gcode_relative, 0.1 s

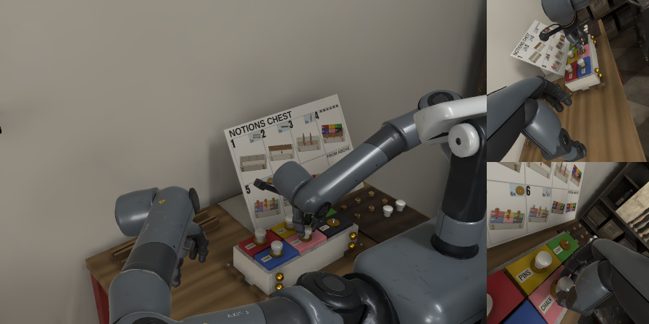R 504 -96 118, 1 0 -100, 36 -93 0, 20, tips 17 27 123, 25 64 125, 6 64 125, -14 43 56. L 438 260 209, 1 0 -100, -52 85 0, 66, tips 17 -6 124, 27 -88 125, 6 -88 125, -13 -40 67. Base. Camera -333 623 936, 73 -47 -50, -54 -84 0

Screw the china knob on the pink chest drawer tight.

T1 G91 G1 X0.0 Y0.0 Z0.0 A0.4 B-0.2 C3.0 S6.0
T1 M100 (thumb) -1.0 -4.0 1.0
T1 M100 (index) 0.0 3.0 1.0
T1 M100 (middle) 0.0 1.6 1.3
T2 G91 G1 X0.0 Y0.0 Z0.0 A0.0 B0.0 C0.0 S65.8
